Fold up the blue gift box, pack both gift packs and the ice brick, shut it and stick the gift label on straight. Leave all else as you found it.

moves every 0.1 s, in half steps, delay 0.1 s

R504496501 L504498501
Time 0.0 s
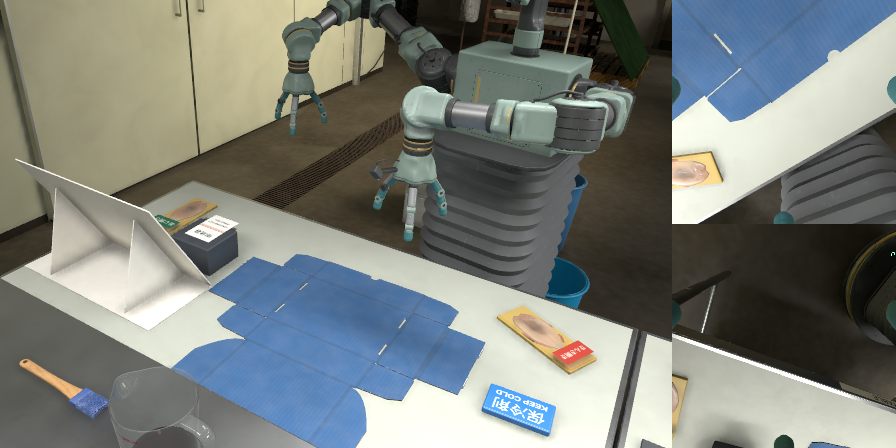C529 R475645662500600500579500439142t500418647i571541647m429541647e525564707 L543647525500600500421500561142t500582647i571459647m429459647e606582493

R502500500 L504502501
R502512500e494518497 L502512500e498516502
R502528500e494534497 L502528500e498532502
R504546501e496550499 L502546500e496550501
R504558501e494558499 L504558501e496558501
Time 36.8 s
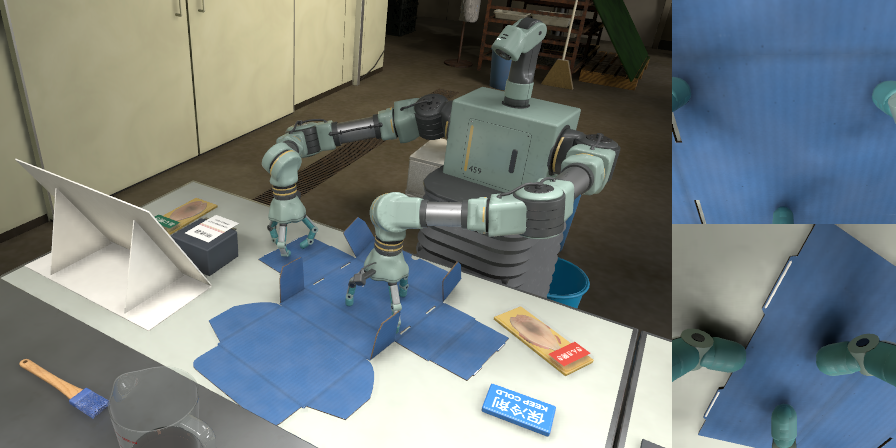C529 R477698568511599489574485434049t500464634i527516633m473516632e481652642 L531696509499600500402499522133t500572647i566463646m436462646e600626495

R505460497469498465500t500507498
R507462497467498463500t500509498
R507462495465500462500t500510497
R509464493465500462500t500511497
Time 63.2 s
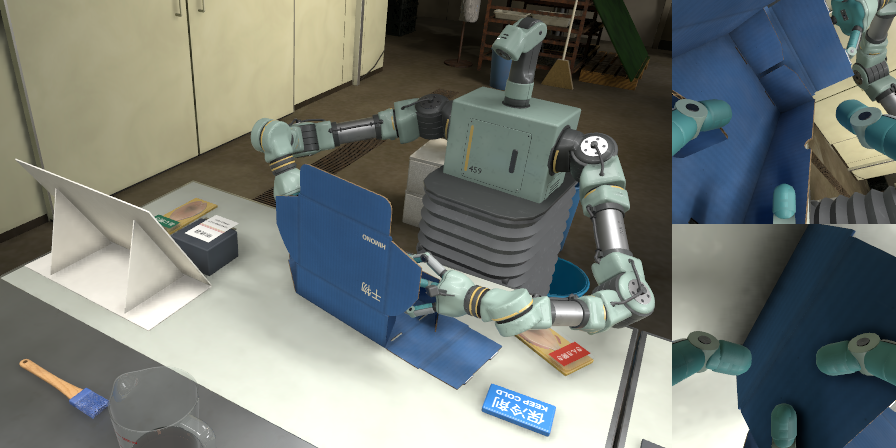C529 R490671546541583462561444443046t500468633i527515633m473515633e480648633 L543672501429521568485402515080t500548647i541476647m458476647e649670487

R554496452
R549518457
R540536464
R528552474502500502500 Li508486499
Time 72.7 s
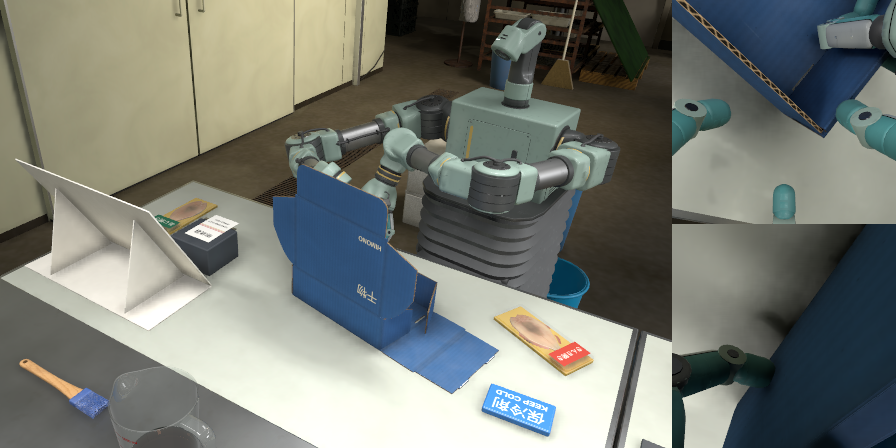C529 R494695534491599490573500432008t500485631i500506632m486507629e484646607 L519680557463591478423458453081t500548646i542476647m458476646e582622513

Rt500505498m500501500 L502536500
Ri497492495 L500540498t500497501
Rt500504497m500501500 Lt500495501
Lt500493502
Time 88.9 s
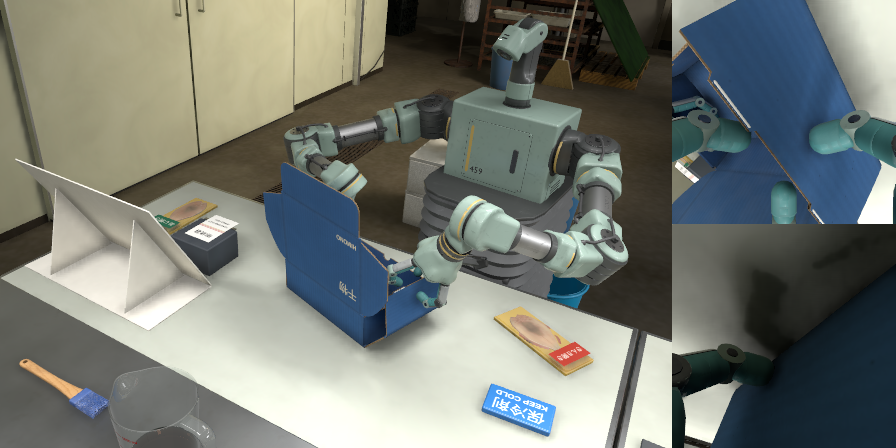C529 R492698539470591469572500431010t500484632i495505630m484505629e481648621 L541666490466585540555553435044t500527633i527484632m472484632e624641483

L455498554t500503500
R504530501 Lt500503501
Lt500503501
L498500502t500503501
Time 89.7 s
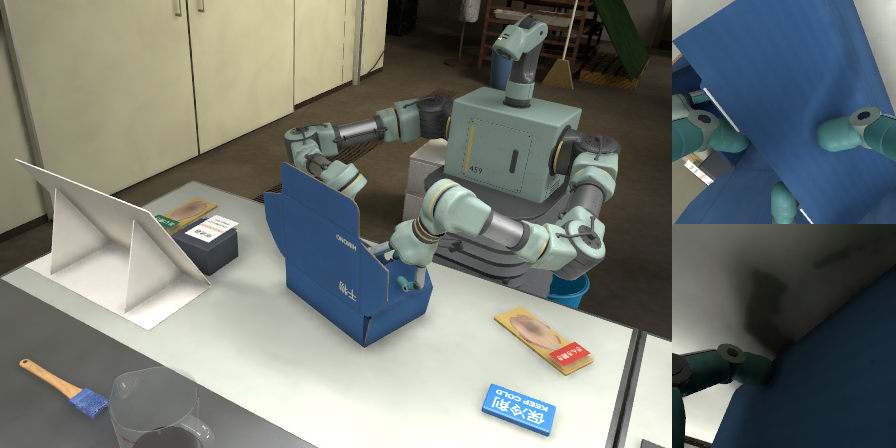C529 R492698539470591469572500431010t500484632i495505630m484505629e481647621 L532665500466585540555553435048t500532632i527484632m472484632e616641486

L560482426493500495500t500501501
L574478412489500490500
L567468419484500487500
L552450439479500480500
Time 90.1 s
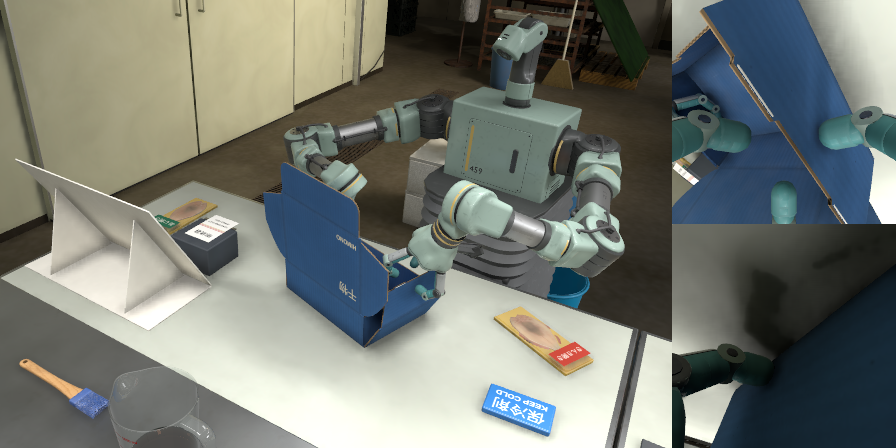C529 R492698539470591469572500431010t500484632i495505630m484505629e481647621 L542662488469588536557548433049t500533634i527484632m472484632e622637483

L542448452479500480500t500499500
L542464452484500485500t500498499
L547484445
L552496439
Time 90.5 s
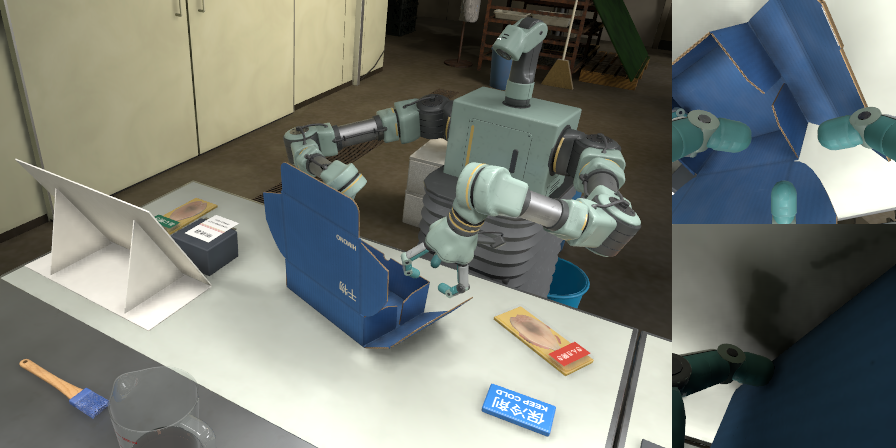C529 R492698539471591469572500431010t500484632i495505630m484505629e481648621 L550655479478594526560535428048t500532633i527484632m472484632e626625482

L545498448
L527500468
hold
hold
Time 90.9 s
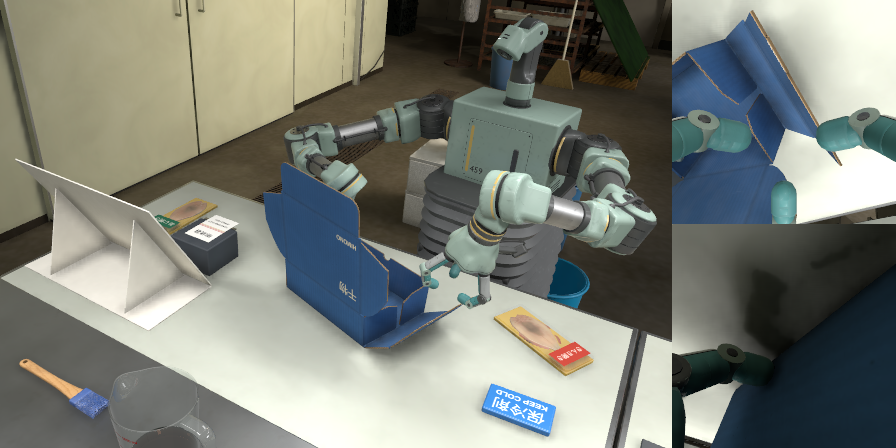C529 R492698539470591469572500431010t500484632i495505630m484505629e481648621 L556655471478594526561534428047t500531633i527484632m472484632e631622480

hold
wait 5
L519520471507500507500
L537542445514500512500
L542576440520500517500
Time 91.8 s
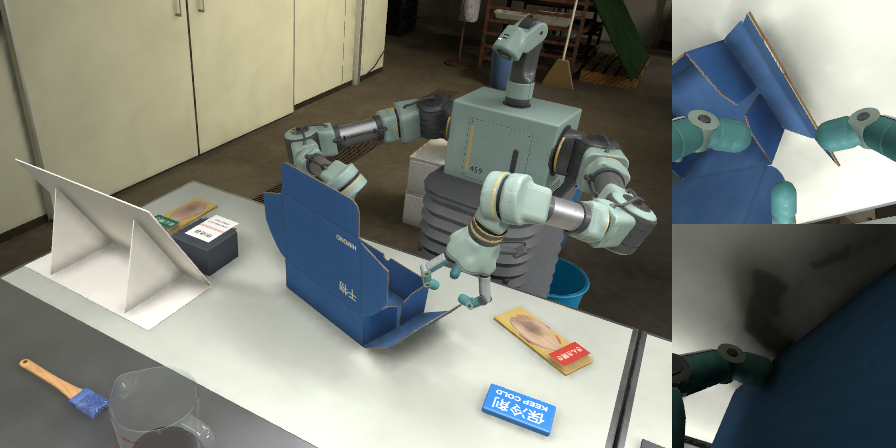C529 R492698539470591469572500431010t500484632i495505630m484505629e481647621 L557656471477594526560535428047t500531633i527484632m472484632e632623480

L531600456522500518500
L508616487522500518500
L491612509520500517500e507598507
L475572530
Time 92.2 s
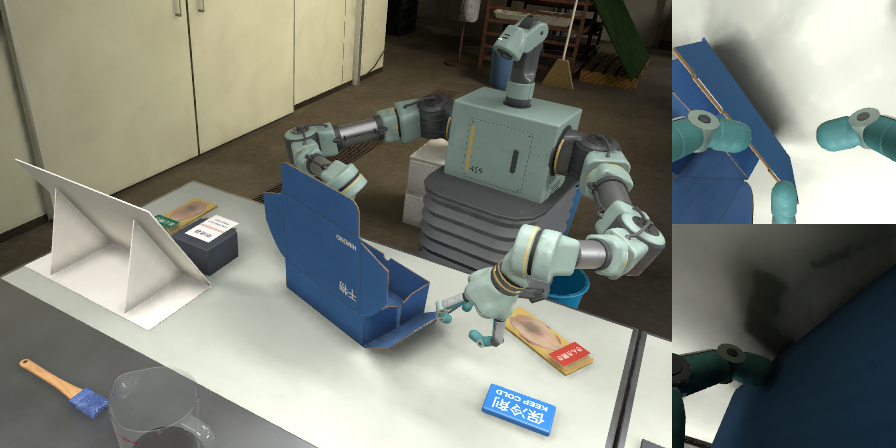C529 R492698539470591470572500431010t500484632i495505630m484505629e481648621 L562671463469587538556549433047t500531633i527484632m472484632e638634479

L463524543507498507500
L455486552
L453474555
L453472555
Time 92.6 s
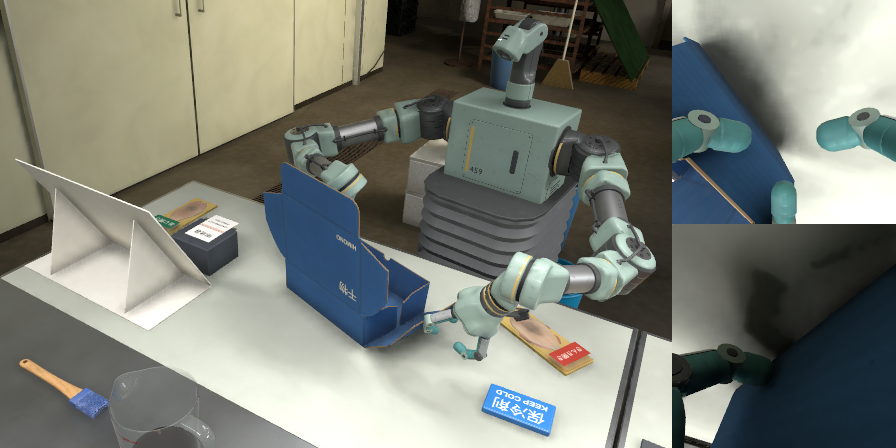C529 R492698539470591469572500431010t500484632i495505630m484505629e481648621 L557679469464583542553556437047t500531633i527484632m472484632e637644480

L453472555
L453472555
L453472555m501500500
L453472555
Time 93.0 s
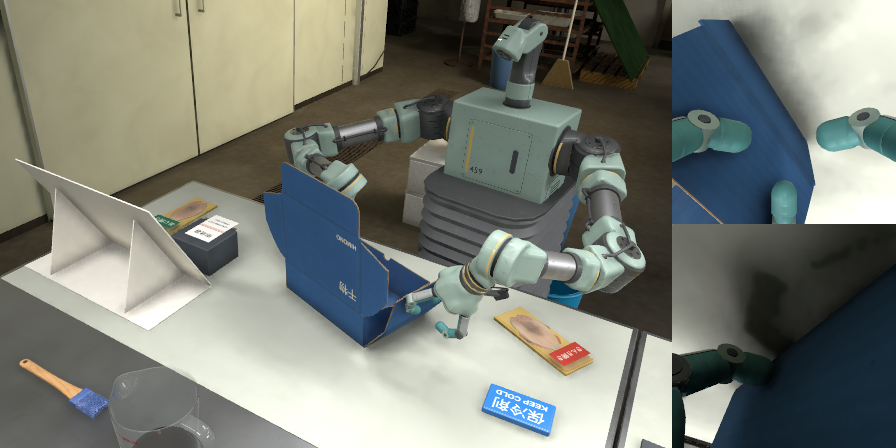C529 R492698539470591469572500431010t500484632i495505630m484505629e481648621 L549674478463583542554556437047t500531633i527484632m472484632e632643481

L455472556
L453482555
L455494554
L458514550
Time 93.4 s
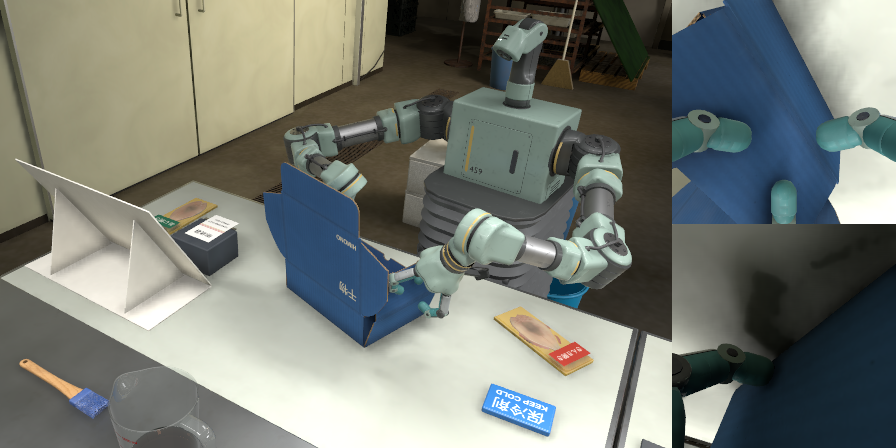C529 R492698539470591469572500431010t500484632i495505630m484505629e481648621 L541670487463583542554556437047t500531633i527484632m473484632e626643482

L465534543
L473552532498500498500i501500501m499500501
L482562522495502495500
L490560513484500485500
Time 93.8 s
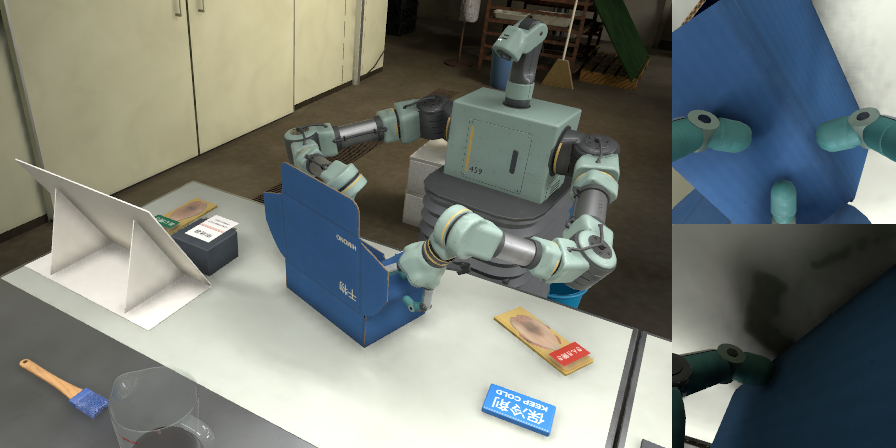C529 R492698539470591469572500431010t500484632i495505630m484505629e481648621 L535674495464583542554556437047t500531633i527484632m473484632e621646485

L495558505475500478500
L498552502466500470500i501502501e463482514
L498546502463500468500e455474517
L498542502461500468500i501502501e448470520
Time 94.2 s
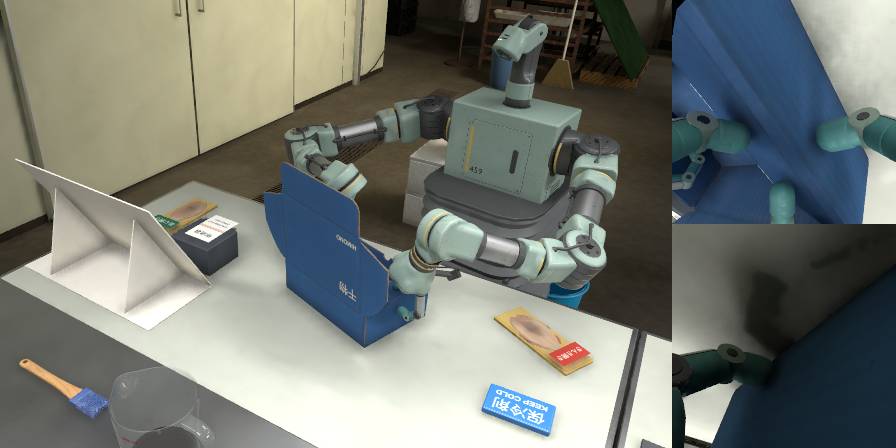C529 R492698539470591469572500431010t500484632i495505630m484505629e481648621 L534683496472590532558543431047t500531633i527483632m473483633e617646487

L498538502461500468500m499502500e444468524
L500538498461500468500
L501532496462498470500i501503500
L498524486468498483500
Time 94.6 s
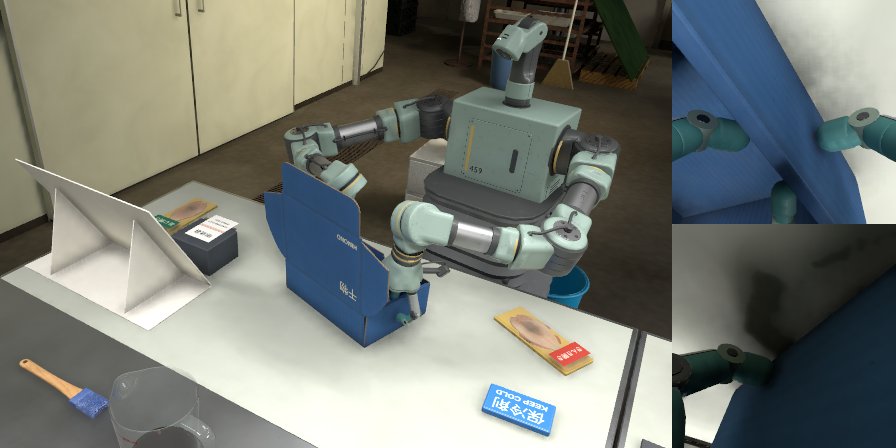C529 R492698539471591469572500431010t500484632i495505630m484505629e481648621 L533690497490599511563515424048t500531633i527483633m472484633e609641490

L494514473476498500500
L492506462482500511500m500501500
L492502460485500516500
L495502467490500513500
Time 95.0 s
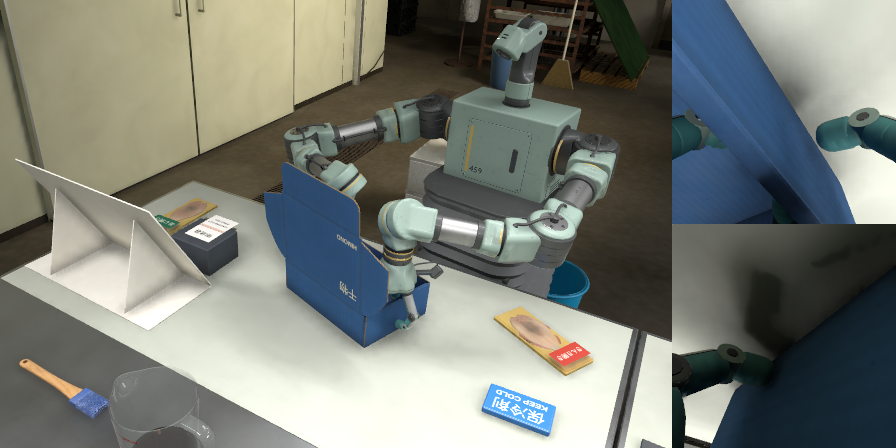C529 R492698539471591469572500431010t500484632i495505630m484505629e481648621 L533693493495600496565500424049t500531633i529483633m472484633e605639492

Li497505499
Li496507499
Li495508498m499505499
Li495509498
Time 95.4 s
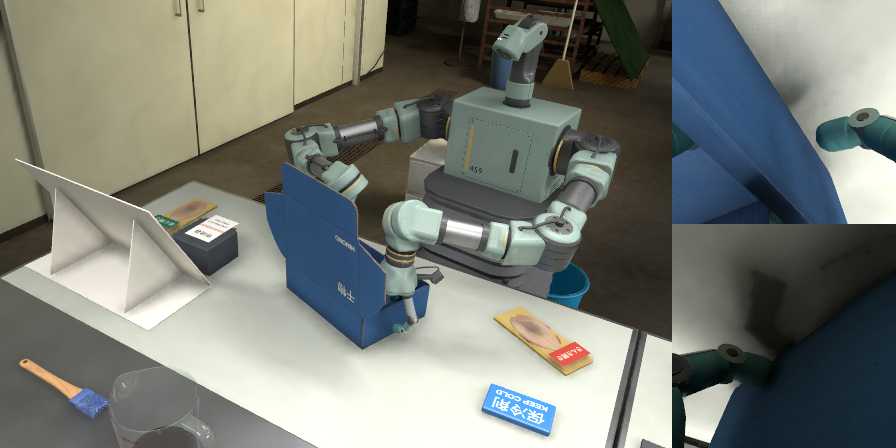C529 R492698539470591470572501430010t500484632i495505630m484505629e481647620 L531693490489599492564500423051t500531633i531480634m473482633e607640491

Li495509498
L505504491t500497500i493507499m504505500
L505508491i494506499
L505512491i495505499m504504500
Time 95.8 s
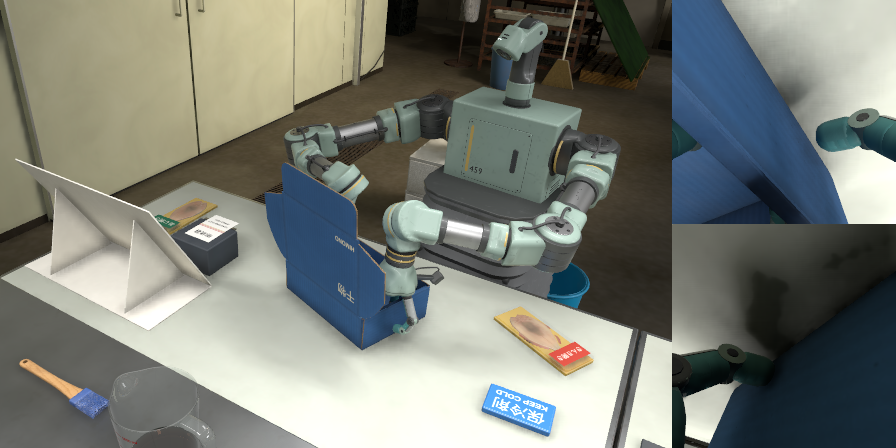C529 R493698538470591471572501430010t500484632i495505630m484505629e481647619 L531693490489599492564501424050t500531633i529481634m472482633e607640491

L505516493
L505516493
Lt500497500i502503500m497502500
Lt500493500
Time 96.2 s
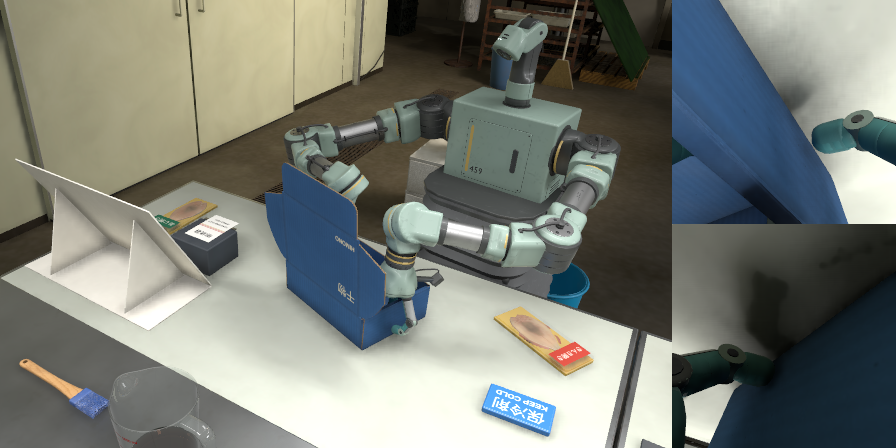C529 R493698538470591471572501430010t500484632i495505630m484505629e481647619 L531694490489599492564501423045t500528633i525480633m475481633e607641491

Li503504500m497503500
hold
Lt500498500
Lt500498500
